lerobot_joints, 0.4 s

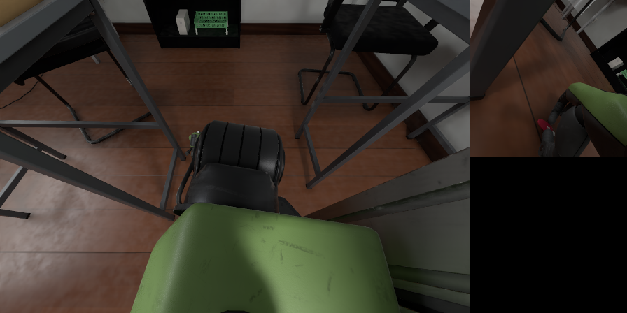R joints 4 34 44 -30 44, 367 -581 9, -14 -15 -98, 71 -71 1, 4, tips 18 33 107, 18 59 108, 7 45 64, -10 42 58. Torso joints 106. Base. Head -82 60. Camera 59 -66 844, 7 -49 -87, -99 -14 0
{"j1.pos": 4.2, "j2.pos": 34.5, "j3.pos": 44.4, "j4.pos": -29.7, "j5.pos": 44.1, "grip.pos": 4, "thumb_x.pos": 17.8, "thumb_y.pos": 32.8, "thumb_z.pos": 106.5, "index_x.pos": 18.1, "index_y.pos": 59.1, "index_z.pos": 108.1, "middle_x.pos": 6.7, "middle_y.pos": 44.7, "middle_z.pos": 64.5, "ring_x.pos": -9.9, "ring_y.pos": 42.1, "ring_z.pos": 57.6, "t1.pos": 106.3, "forward.pos": 0.0, "left.pos": 0.0, "turn_left.pos": 0.0, "pan.pos": -81.8, "tilt.pos": 60.5}

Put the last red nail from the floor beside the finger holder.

{"j1.pos": 1.8, "j2.pos": 35.5, "j3.pos": 49.7, "j4.pos": -32.9, "j5.pos": 45.6, "grip.pos": 0, "thumb_x.pos": 18.4, "thumb_y.pos": 36.8, "thumb_z.pos": 104.6, "index_x.pos": 18.4, "index_y.pos": 55.2, "index_z.pos": 106.3, "middle_x.pos": 6.7, "middle_y.pos": 44.9, "middle_z.pos": 64.5, "ring_x.pos": -9.8, "ring_y.pos": 41.4, "ring_z.pos": 58.3, "t1.pos": 106.4, "forward.pos": 0.1, "left.pos": 0.0, "turn_left.pos": 0.0, "pan.pos": -81.6, "tilt.pos": 60.5}
